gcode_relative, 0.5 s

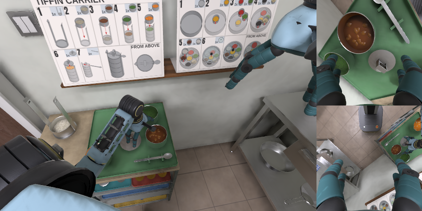R 411 -27 1306, 0 0 -100, 0 100 0, 112, tips 19 -66 131, 19 66 131, -19 66 131, -19 -66 131. L 410 318 894, 19 6 -98, -98 2 -19, 112, tips 18 75 126, 19 -75 126, -19 -75 126, -19 75 126. Base. Head 31 47. Camera 121 43 1487, 58 36 -73, 52 -85 0

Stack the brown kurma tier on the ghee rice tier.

T1 G91 G1 X0.1 Y-0.6 Z0.0
T2 G91 G1 X39.9 Y-45.9 Z-2.9 A-0.4 B0.8 C-2.7 S111.7
